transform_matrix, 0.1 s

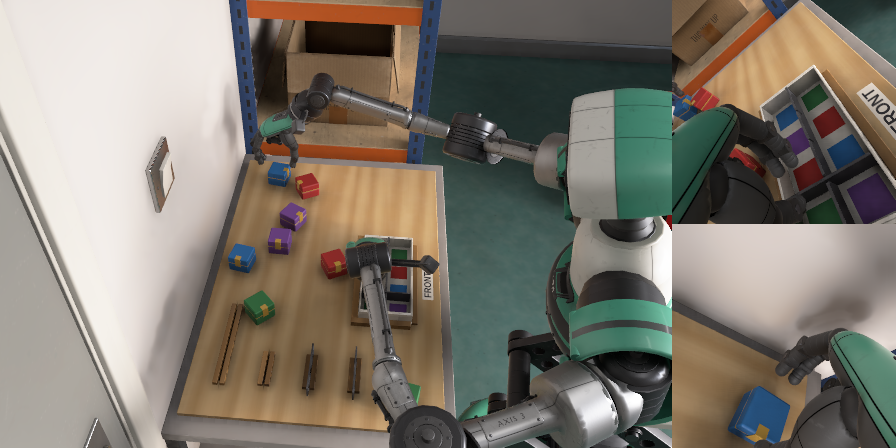R 744 -345 75, -1 0 -100, 100 -3 -1, 60, tips 15 10 124, 24 84 125, 6 84 125, -10 40 66, -22 39 59. L 454 -42 67, 1 -8 -100, -16 98 -8, 23, tips 15 -27 124, 23 -66 125, 6 -65 125, -10 -41 60, -22 -40 55. Base. Camera 345 778 1016, 16 -70 -70, -97 -23 1
right matrix: 0.031 1.000 -0.007 0.744 1.000 -0.031 -0.002 -0.345 -0.002 -0.007 -1.000 0.075; gripper: 0.060; thumb: 0.015 0.010 0.124; index: 0.024 0.084 0.125; middle: 0.006 0.084 0.125; ring: -0.010 0.040 0.066; little: -0.022 0.039 0.059
left matrix: -0.988 -0.157 0.010 0.454 -0.157 0.984 -0.079 -0.042 0.003 -0.079 -0.997 0.067; gripper: 0.023; thumb: 0.015 -0.027 0.124; index: 0.023 -0.066 0.125; middle: 0.006 -0.065 0.125; ring: -0.010 -0.041 0.060; little: -0.022 -0.040 0.055
base: 0.000 0.000 0.000

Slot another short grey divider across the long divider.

right matrix: 0.031 1.000 -0.008 0.744 1.000 -0.031 -0.002 -0.345 -0.002 -0.007 -1.000 0.075; gripper: 0.059
left matrix: -1.000 0.028 -0.005 0.464 0.028 0.998 -0.064 -0.022 0.003 -0.064 -0.998 0.075; gripper: 0.024; index: 0.023 -0.067 0.125; middle: 0.006 -0.066 0.126; ring: -0.010 -0.040 0.065; little: -0.022 -0.039 0.059
